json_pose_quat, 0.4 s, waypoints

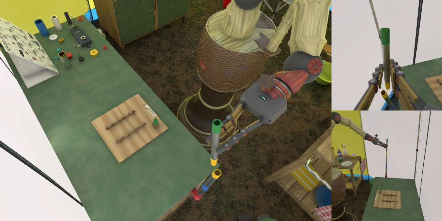R 578 519 504, 90 14 -40, 7 -98 -19, 17. Base. Camera 798 630 1000, -26 -44 -86, -88 48 2
{"arm": {"position": [0.578, 0.519, 0.504], "rotation": [0.100, -0.837, 0.021, -0.538], "gripper": 0.017}, "base": [0.000, 0.000, 0.000]}

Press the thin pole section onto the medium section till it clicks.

{"arm": {"position": [0.566, 0.560, 0.512], "rotation": [0.062, -0.821, -0.084, -0.562], "gripper": 0.000}}
